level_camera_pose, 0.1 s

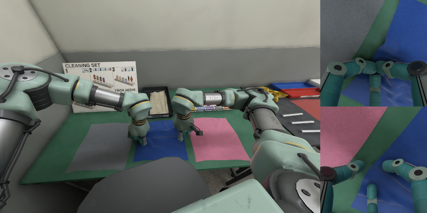R 119 489 310, 13 99 1, -99 13 -11, 39, tips 0 -25 147, 22 12 147, -30 14 147. L -107 496 279, -14 99 -3, 40 8 91, 0, tips 0 9 138, 5 0 136, -10 -3 138. Base. Head -17 43. Camera 506, 0 68 73, 100 0 0
R530622328513599501401513489039t500500500i500500500m500500500 L473624320486599497540508591000t500500500i500500500m500500500 B500500500 E500500

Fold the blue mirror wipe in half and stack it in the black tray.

R530624327514599499402514488036m505501500 L474624320486599497540509591000t500500503i495500501m505500501
